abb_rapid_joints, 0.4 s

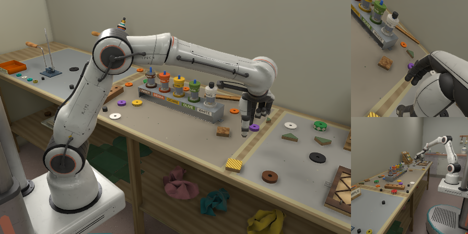R joints 40 22 84 18 74 -101, 612 -295 939, 0 0 -100, 90 43 0, 65, tips 21 23 176, 33 109 178, 9 110 178, -14 57 94, -31 55 85. Torso joints 375. Base. Camera -250 -747 1518, 63 59 -50, 69 -73 1
MoveAbsJ [40.3,22.4,84.0,18.0,73.7,-101.2], vmax, fine, tool0;
g_MoveTo 65.2;
Set_thumb [21.0,23.3,176.4];
Set_index [33.4,109.5,178.2];
Set_middle [8.8,110.0,177.7];
Set_ring [-13.9,57.3,93.7];
Set_little [-30.7,55.1,84.9];
Set_torso [375.4];
Set_base [0.0,0.0,0.0];

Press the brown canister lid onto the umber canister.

MoveAbsJ [47.9,29.3,78.5,18.3,75.0,-106.1], vmax, fine, tool0;
Set_thumb [21.2,23.3,176.4];
Set_index [33.3,109.6,178.2];
Set_ring [-14.0,57.5,92.9];
Set_little [-30.2,55.5,84.4];
Set_base [-0.1,0.1,0.0];
